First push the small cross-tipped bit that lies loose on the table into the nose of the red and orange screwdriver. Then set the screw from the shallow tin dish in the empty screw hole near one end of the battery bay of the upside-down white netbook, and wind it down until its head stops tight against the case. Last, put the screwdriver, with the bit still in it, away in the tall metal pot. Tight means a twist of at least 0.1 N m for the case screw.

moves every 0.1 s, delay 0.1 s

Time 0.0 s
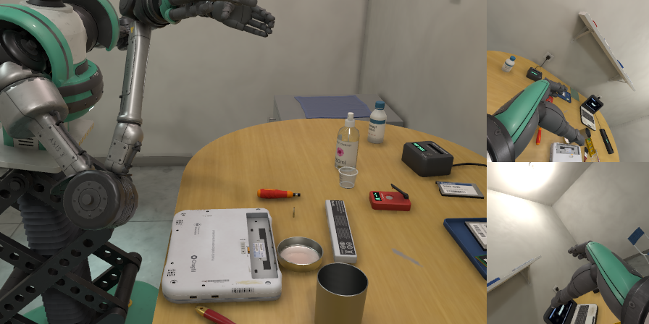C526 R500514414595506470474462411096t515488623i521606624m504606625r487607622l472604602e443594411 L503541537522516404404488476096t515512623i521394624m504394625r487393622l472396602e408565627

hold
Rm500498500
Ri498500500m500481499r500489501l500498501
Ri496500500m500456485r500458494l502476507
Ri495500500m502444462r502436467l506446496
Rm502458456r503448447l507438468
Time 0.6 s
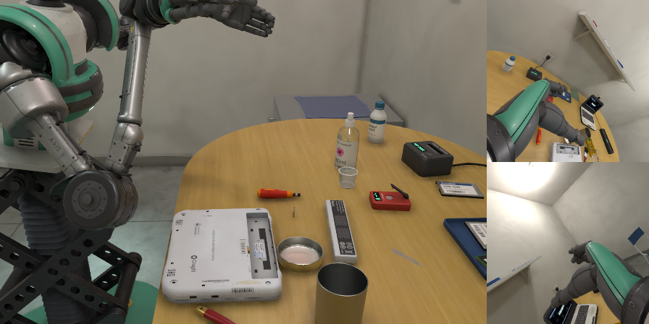C526 R500514414595506470474462411086t515488623i518605624m504574618r487579621l473590608e443594411 L503541537522516404404488476096t515512623i521394624m504394625r487393622l472396602e408565627

Ri498500500m502481468r502475456l504461454
Rl502488462
Rm500499493
Rm500500495r500501495l501501494
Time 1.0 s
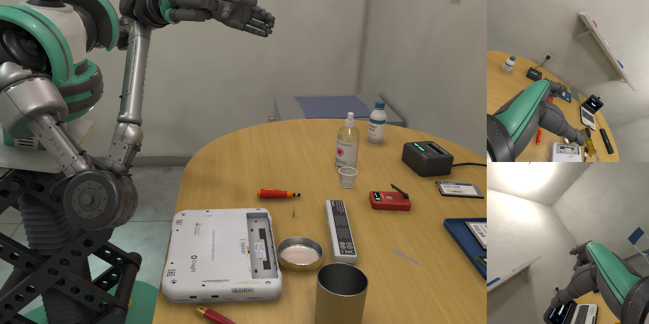C526 R500514414595506470474462411071t515488623i516605624m506544579r490539571l478539563e443594411 L503541537522516404404488476096t515512623i521394624m504394625r487393622l472396602e408565627

Rr500500498l500500498
Rr500500498 Li501500500r500511501l500502501
Rr500500498 Li502500500m501500500r500542494l502524507
Rr500500498 Lm502500500r502564467l506554496
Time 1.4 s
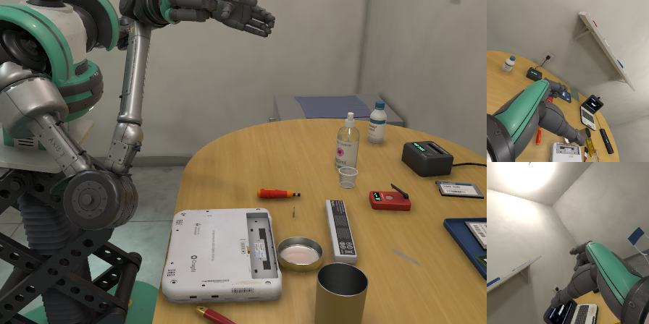C526 R500514414595506470474462411072t515488623i516605624m506544574r490539568l479539560e443594411 L503541537522516404404488476096t515512623i521394624m504394625r487395622l472396602e408565627

Rr500501499 Li502500500r503552448l507562468
Rr500501499 Lr502525456l504539454
Ll502512462
hold
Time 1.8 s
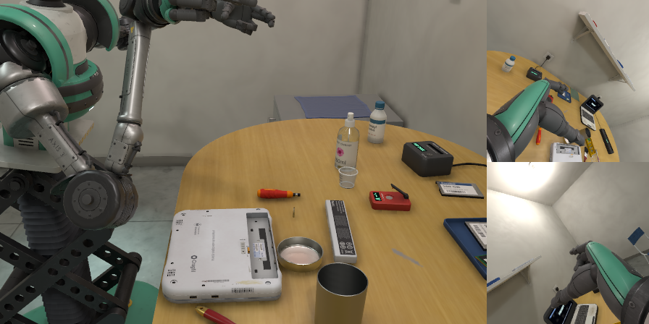C526 R500514414595506470474462411072t515488623i516605624m506544574r490540566l478539560e443594411 L503541537522516404404488476096t515512623i524395624m506394625r490460575l478462577e408565627

Li500502501r500499495l501500494
R502502502498499503500t500506501i499495501 L501502499501501499500t500494501i500509501m500506500l500500498
R506506506495497507500t500511501i499489501 L502506497504504497500t500489501i500514501m500512500
R511510510492494511500t500511501i500488501 L503511494507507494500t500489501i500512500m500512500
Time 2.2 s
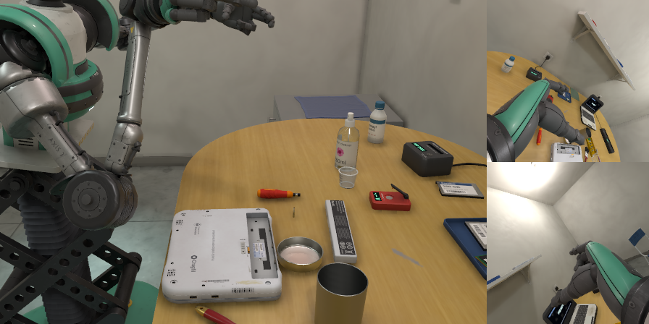C526 R500514415595507470475461411070t515489623i515604624m506544574r490540566l478539560e443594411 L503541537522516404404488476096t515511623i524398625m506395625r490460568l479461560e408565627

R515515514488491516500t500513500i500487500 L504516492509509492500t500487500i500510499m500512500
R518518517485489520500t500513500i500487500 L506520490511511490500t500487500i500511500m500512500
R519521519484488521500t500513500i500487500e492496487 L507524488513513489500t500487500i500512500m500512500
R519523520483487521500t500513500i500487500 L507525487514514488500t500487500i500512500m500512500
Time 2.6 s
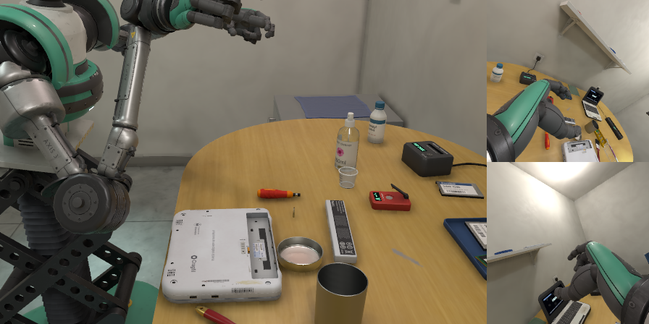C526 R506521421595525479496443418045t515505624i515587625m506544574r490540566l478539560e440594408 L504548534512527404401502488068t515495624i524414625m506411625r490460567l478461560e412570624

R518524520483486521500t500512500i500488500 L506525486515514487500t500489500i500505500m500511500
R517525520482486521500t500510500i500488500 L506525486515514487500t500497500i500504500m500505500
R516526520482486521500t500509500i500488500 L506525487515514488500t500498500i500502500m500504500
R515528520482485520500t500509500i500489500 L506525487515514488500t500499500r500500499
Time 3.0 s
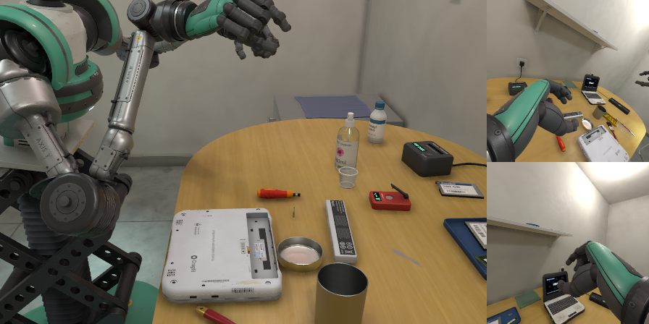C526 R515534431585552487535428440021t515521624i515570625m506543574r490540566l478539560e438592403 L507561528497548412403521515044t515483624i524424625m506424625r490460567l478461560e420578618

R514529520482485519500t500510500i500495500e496491488 L506525486515514487500t501489498i499506499m500506498r500500497l501500498
R512530519483484519500t500503500i500499500 L506525486514514487500t500499500i500501500m500501500r500500499l501500500
R512530519483483519500t501510497i502488496m500500499r500500499l501500499 L506525486514514487500t500492499i500504500m500504499r500500499l500500499
R511531519483482518500t500501500i500498500m500500501r501500500l501500500 L505525486515514487500t499504501i500497501m501497501r500500501l500500501
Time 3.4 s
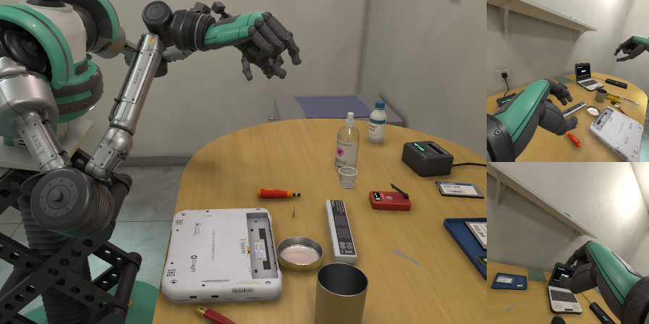C526 R520545438572569489562430466009t515529624i515563625m506544574r490540566l478539560e436588399 L509571523491564424413532537033t516477623i523429625m506428624r490460565l479461559e428583612

R510532519483482517500t500504499i500496499m501500500r501500500 L505525486515514488500i500498500
R508533518484481517500t501514496i502489496m500500498r500500498l500500498 L505525486515514488500
R507534518484480516500t500499500i500501500m500501500r499500500l499500500 L505525485515514487500t500502500m500499500
R507535517485479516500t500507498i501494498m500500499r499500499l500500499 L505525485514514487500
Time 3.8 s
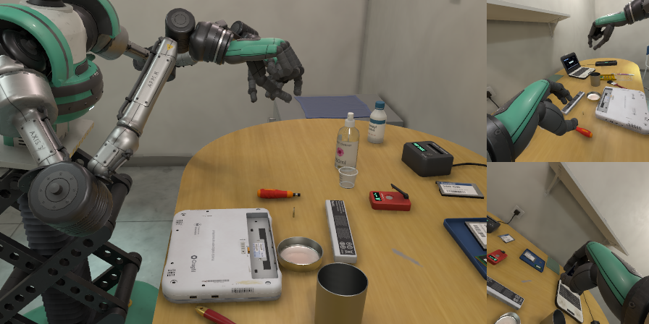C526 R523562447553584486585448507000t516539622i517552622m506544573r490540565l479539559e437585397 L512584517490582444432535564039t515480624i523426625m507426625r490460566l479461559e436584605

R506536517486478516500t499492502i498509503m500500501r500500501l500500501 L505526485514514488500
R505536517487478515500t500503500i500499500m500499500l501500500 L504526486515514488500
R504537517488477515500t500494502i499507502m500500501r500500501l500500501 L504525486515514487500
R503538516490475514500 L504526485514514487500
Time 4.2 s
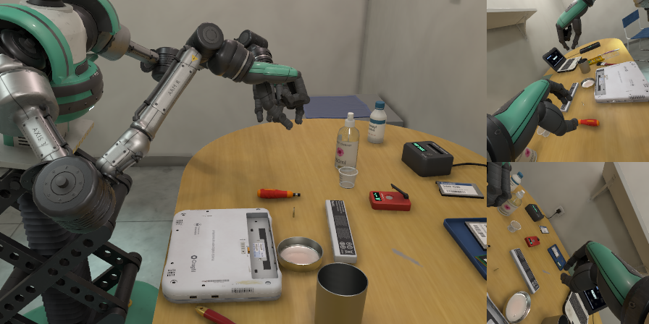C526 R525578454537591482586473543000t515536623i516556624m506544574r490540565l479539559e439583397 L514596511496594465454530584040t515480624i523426625m507426625r490460566l479461559e443584598

R502539515492474514500 L504526485514514488500
R502540515494474513500t499498501 L503526485514514488500
R502541515496473512500 L503526486514514487500
R502541514499473510500 L503524487513514488500
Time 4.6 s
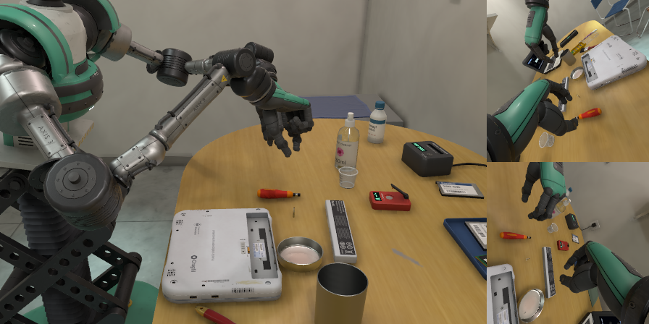C526 R526596461525595483567496575005t515532624i516560625m506544574r490540566l478539560e441583399 L516607506509598485478517596040t515480624i523426625m507426625r490460566l479461559e448584591

R503540513501474509500 L503522488512512490500
R503535511503478507500 L502517490510509491500
R503528508503484505500 L501514493507507493500
R501517505502490502500 L500508496504505496500
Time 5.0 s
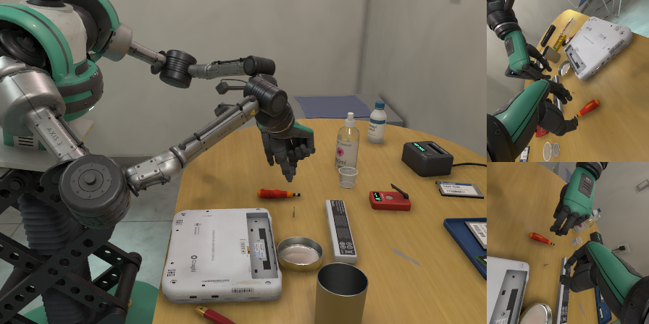C526 R527612466517598492537501593005t515532625i516560625m506544574r490540566l478539560e444586404 L518616502522598499495502600040t515480624i523426625m506426625r490460566l479461559e452584585

L500503498
hold
hold
L500500500
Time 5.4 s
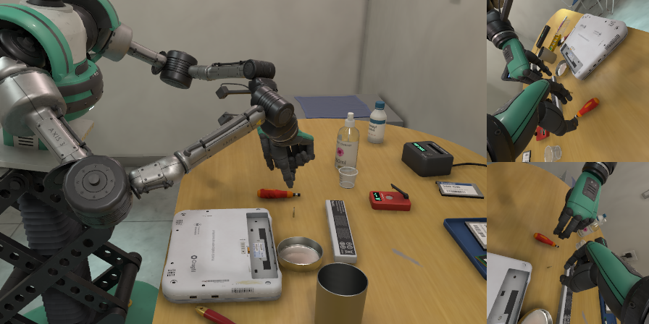C526 R527615467517598494531500595005t515532625i516560625m506544574r490540566l478539560e445587405 L518618501524597500498500600040t515480624i523426625m506426625r490460566l479461559e452584584

R500500500 L502504499500500503500
L504509498500500507500
L507514496500500511500
L508519495500499514500
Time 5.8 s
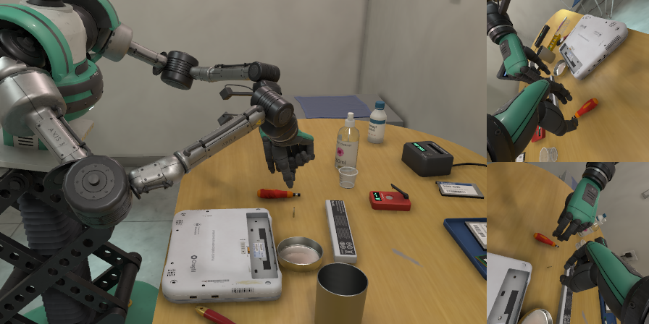C526 R527615467517598494532500595005t515532625i516560625m506544574r490540566l478539560e445587405 L520621500517598500498500600040t515480624i523426625m507426625r490460566l479461559e453584582

L507522495500499512500
L504523496500500509500
L502519498500500505500
L501514499500500502500
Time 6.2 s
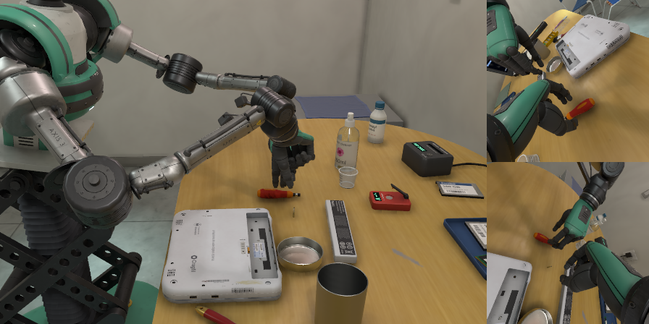C526 R527615467517598494532500595005t515532625i516560625m506544574r490540566l478539560e445587405 L522630498501600500498500600040t515480624i523426625m506426625r490460566l479461559e457584572

L500508500
hold
hold
hold
L500501500
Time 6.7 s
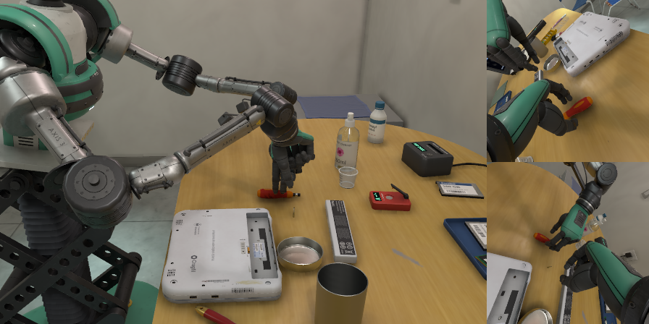C526 R527615467517598494532500595005t515532625i516560625m506544574r490540566l478539560e445587405 L522633498500600500498500600040t515480624i523426625m506426625r490460566l479461559e457585571

L500503500
L500505500
L500506500
L500506500
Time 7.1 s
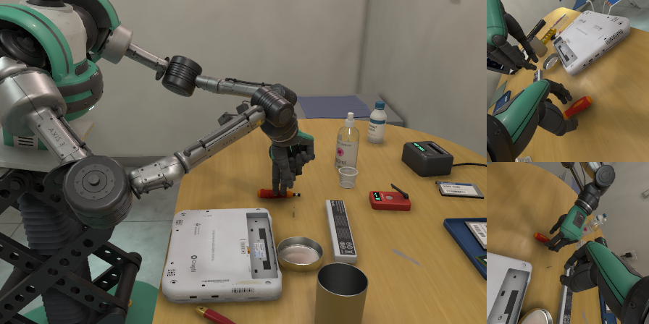C526 R527615467517598494532500595005t515532625i516560625m506544574r490540566l478539560e445587405 L522635498500600500498500600040t515480624i523426625m506426625r490460566l479461559e457585570

L500505500
L499505500
L499505500
L500506501
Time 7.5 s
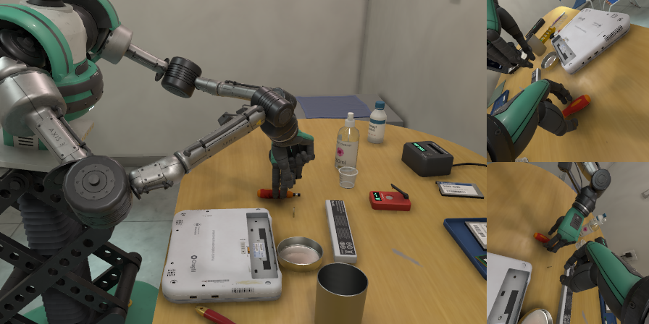C526 R527615467517598494532500595005t515532625i516560625m506544574r490540566l478539560e445587405 L522637498500600500498500600040t515480624i523426625m507426625r490460566l479461559e456586570

L500505501
L500505500
L500505500
L500504500
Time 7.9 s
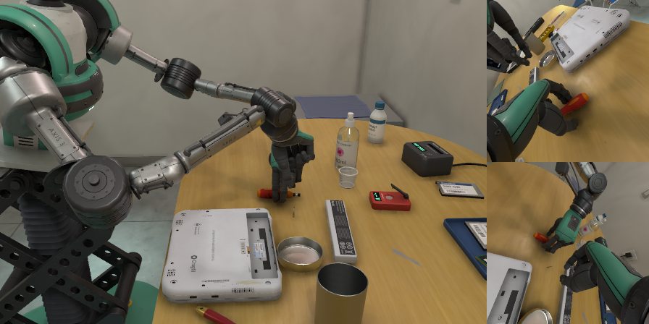C526 R527615467517598494532500595005t515532625i516560625m506544574r490540566l478539560e445587405 L522639498500600500498500600040t515481624i524426625m506426625r490460566l479461559e456587569

L500500500
hold
L500500500
hold
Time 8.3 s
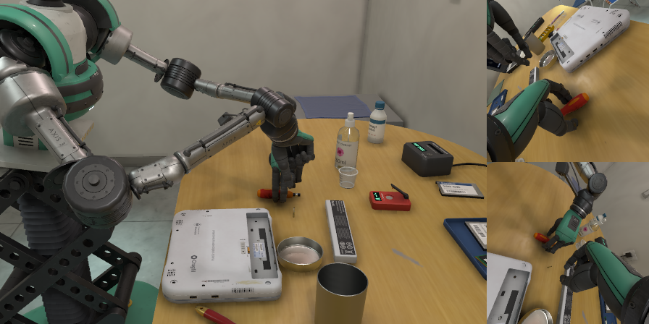C526 R527615467517598494532500595005t515532625i516560625m506544574r490540566l478539560e445587405 L522639498500600500498500600040t515481624i524426625m506426625r490460566l479461559e456587569

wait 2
L502499499t500495500i500504500m500504500
L503498498
L502498498499500500500i500504500m500504500
L501499499t500496500i500504500m500504500
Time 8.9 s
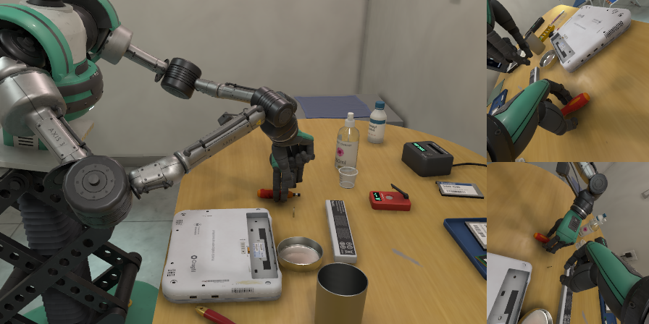C526 R527615467517598494532500595005t515532625i516560625m506544574r490540566l478539560e445587405 L523639498500600500498500600034t515477624i524429625m506429625r490460566l479461559e456586568

Lt500496500i500504500m500504500
Li500504500m500504500
Lt500496500i500504500m500504500
Lt500496500i500504500m500504500
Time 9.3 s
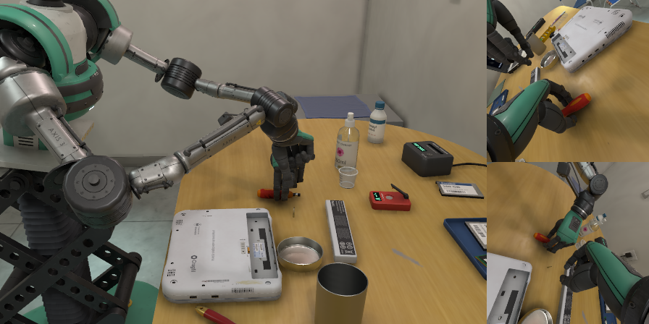C526 R527615467517598494532500595005t515532625i516560625m506544574r490540566l478539560e445587405 L523639498500600499498501600026t515474624i524433625m506433625r490460566l479461559e456586568

Lt500496500i500504500m500504500
Lt500496500i500504500m500504500
Lt500501500i500499500m500504500
Li500499500m500505500
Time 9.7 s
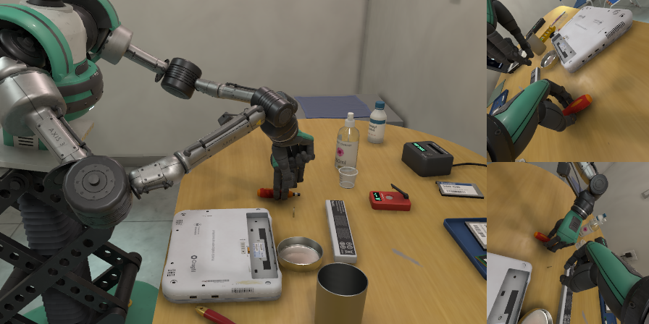C526 R527615467517598494532500595005t515532625i516560625m506544574r490540566l478539560e445587405 L523639498500600499498501600017t515470625i524437626m506438625r490460566l479461559e456586568

Lt500496499i500503499m500501499
Lt501487497i499507499m500502499r500500498l500500498
Lt502481494i499509497m499504497r500500497l501500497
Lt502482494i499509497m499507497
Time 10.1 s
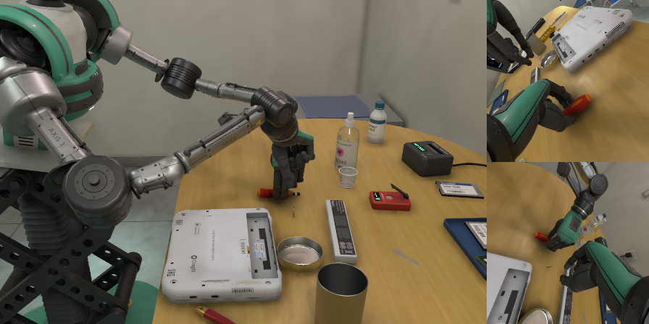C526 R527615467517598494532500595005t515532625i516560625m506544574r490540566l478539560e445587405 L523639498500600499498501600016t515470624i524438625m507440625r490460566l479461559e456586568

Lr500500497l501499497
Lt502484495i498510497m500508497r500500497
L500498500l500500498
R500502502 L499490502r500500497l500500498
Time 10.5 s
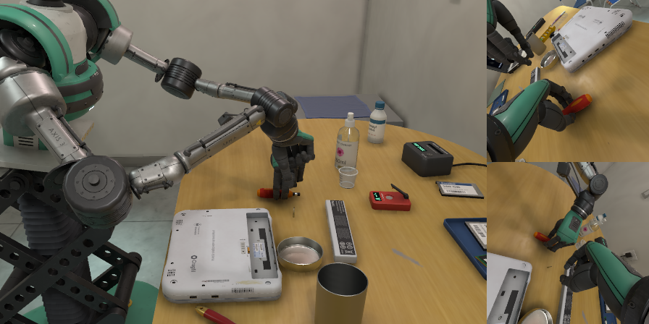C526 R527615467517598494532500595005t515532625i516560625m506544574r490540566l478539560e445587405 L523639498500600499498501600014t515468624i524438625m506439625r490460562l479460555e456586568

R501504504 L498481505
R501506506 L495474511499502498500r500499497l500499498
R502507507 L491471518497505496500
R502508507 L484473526494508493500
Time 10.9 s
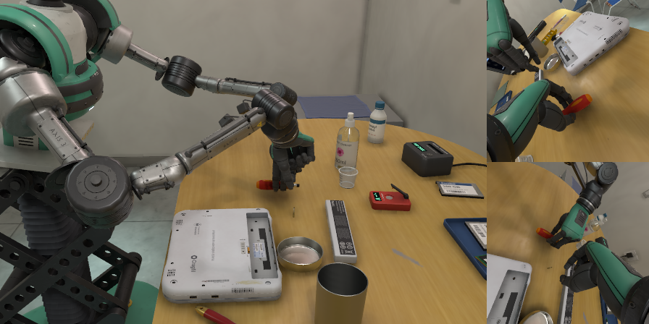C526 R527617469517598494532500595005t515532625i516560625m506544574r490540566l478539560e445588406 L522632500502600499499501600014t515468624i523438625m506440625r490460559l479460553e456585572

R502508507 L479477532493510491500r500499498l500499499
R501510506 L476481535492511490500
R501511506 L474483536492512490500
R501511505 L474484537491512489500r500499499l500499499
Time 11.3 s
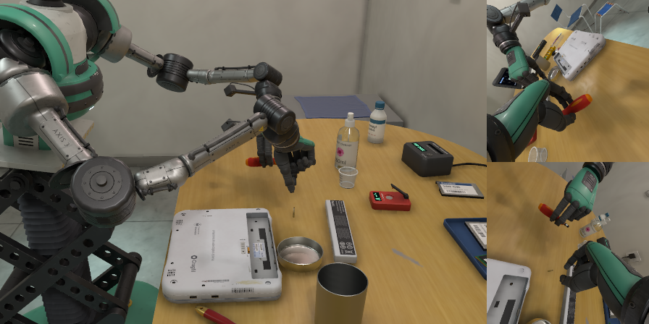C526 R528620471517598494532500595005t515532625i516560625m506544574r490540566l478539560e445589408 L515623510512599490511508599014t515468624i523438625m506440625r490459557l478459552e447587589

R502510505 L474484538491512489500
R501509503 L474484538491513489500e466494536
R500507502 L475485537491513489500e467491533
R500505501 L476486535492512490500
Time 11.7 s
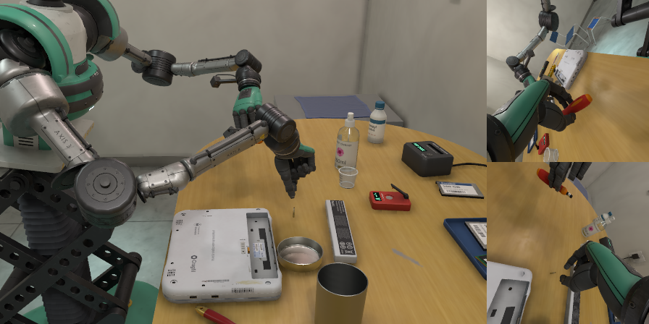C526 R529625473517598494532500595005t515532625i516560625m506544574r490540566l478539560e446591410 L503615527527592473533518593014t515468624i523438625m506440625r490458556l478458551e433587605

R500504500 L478487533493511491500
R500504500 L483489526494508493500
R500504500 L488493519495506495500
L493496510497504497500
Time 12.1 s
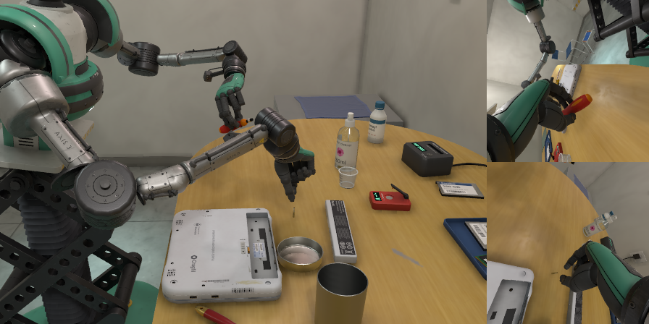C526 R529628474517598494532500595005t515532625i516560625m506544574r490540566l478539560e445591411 L494609540534585459549521584014t515468624i523438625m506440625r490458556l478458551e420583616

hold
hold
hold
R500502500
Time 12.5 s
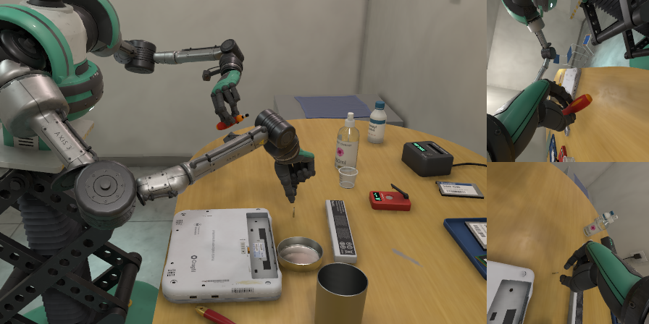C526 R529628474517598494532500595005t515532625i516560625m506544574r490540566l478539560e445592411 L493608543535582455553522582014t515468624i523438625m506440625r490458556l478458551e417582617

R500504500
R501508501
R502510501
R502511501
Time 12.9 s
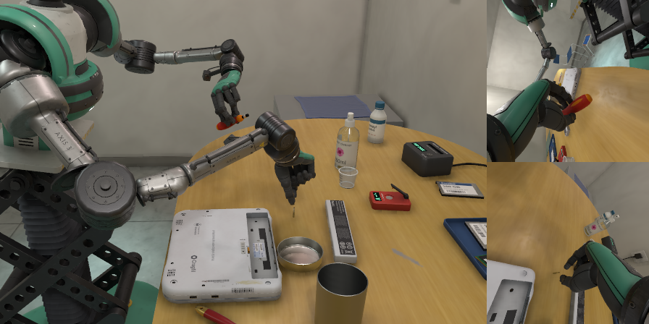C526 R529630474517598494532500595005t515532625i516560625m506544574r490540566l478539560e445592411 L493608543535583455553522582014t515468624i523438625m506440625r490458556l478458551e418582617

R501511501
R500510501
R500508500
R501505500
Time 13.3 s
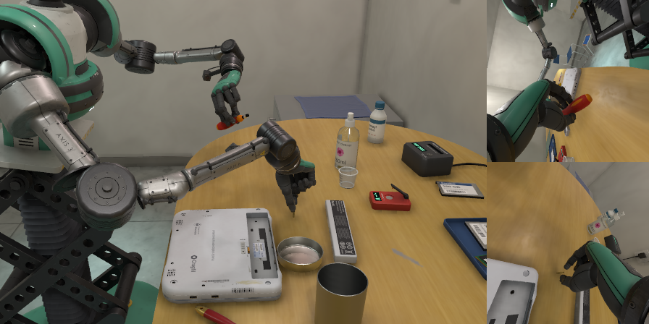C526 R530635474517598494532501595005t515532625i516560625m506544574r490540566l478539560e445593412 L493608543535583455553522582014t515468624i523438625m506440625r490458556l478458551e418582617

R500504500
hold
hold
R500499500
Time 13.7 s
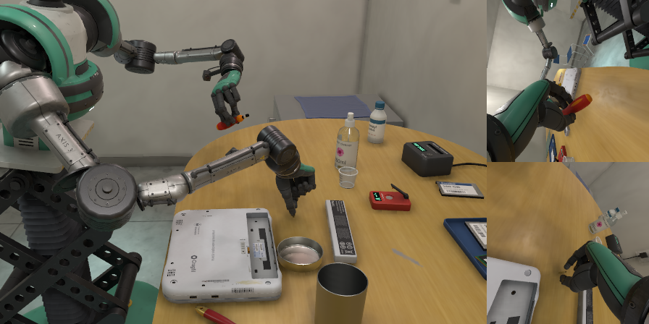C526 R530637474517598494532500595005t515532625i516560625m506544574r490540566l478539560e444594413 L493608543535583455553522582014t515468624i523438625m506440625r490458556l478458551e418582617

hold
hold
R500500500
R500501500
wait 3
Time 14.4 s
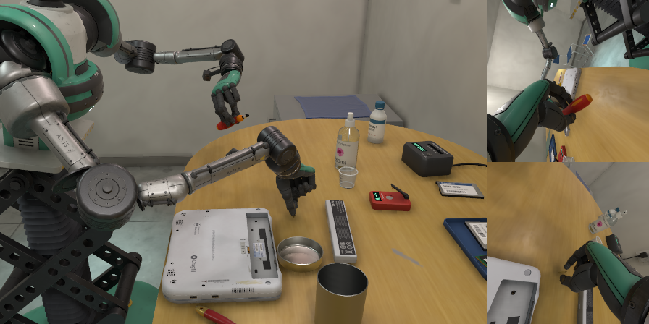C526 R530637474517598494532500595005t515532625i516560625m506544574r490540566l478539560e444594413 L493608543535583455553522582014t515468624i523438625m506440625r490458556l478458551e418582617

Rt500507500i500497501
hold
Ri500496500
Rt501506500i501493500
Rt500505500
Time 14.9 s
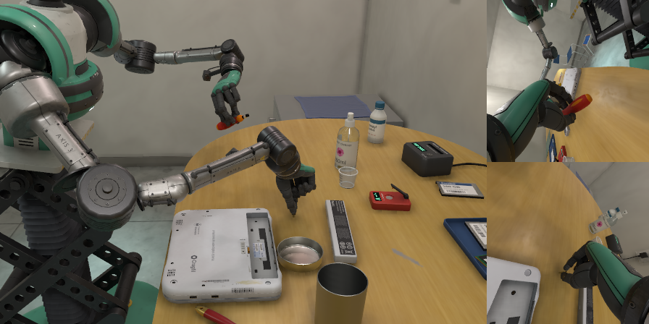C526 R530637474517598494532500595000t515538625i516558626m506544574r490540566l478539560e444594413 L493608543535583455553522582014t515468624i523438625m506440625r490458556l478458551e418582617

Rt500503499i501495499
Rt501506498i501494498m500500499r500500499l501500499
Rt501510497i501493497m500500497r500500497l501500497
Ri500497498
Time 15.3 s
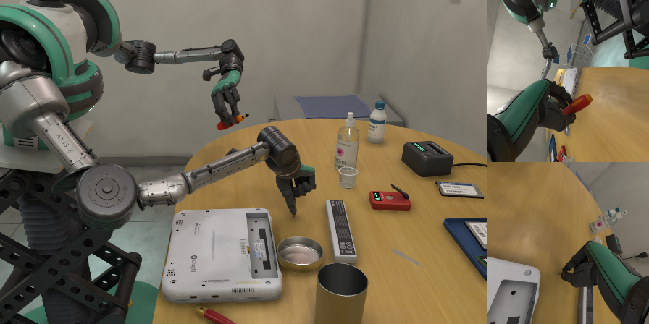C526 R530637474517598494532500595000t515541625i517549625m506544574r490540565l479539559e444594413 L493608543535583455553522582014t515468624i523438625m506440625r490458556l478458551e418582617

Rt500502500i499501501m500500497
Rm500499500r500500501l500500501
Rt501506498i500496499m500500502
Rt502510497i502491497m500500499r500501499l500501500
